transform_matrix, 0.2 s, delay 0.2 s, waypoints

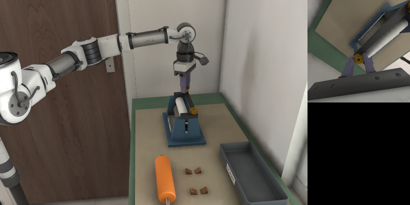R 821 227 152, 1 1 -100, -72 -69 -1, 28. Base. Camera 463 -614 583, 22 85 -48, 96 -28 -5
matrix: 0.695 -0.719 0.008 0.821 -0.719 -0.695 0.007 0.227 0.001 -0.010 -1.000 0.152; gripper: 0.028
base: 0.000 0.000 0.000

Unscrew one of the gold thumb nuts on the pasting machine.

matrix: 0.868 -0.496 0.018 0.821 -0.497 -0.868 0.011 0.228 0.011 -0.019 -1.000 0.152; gripper: 0.038
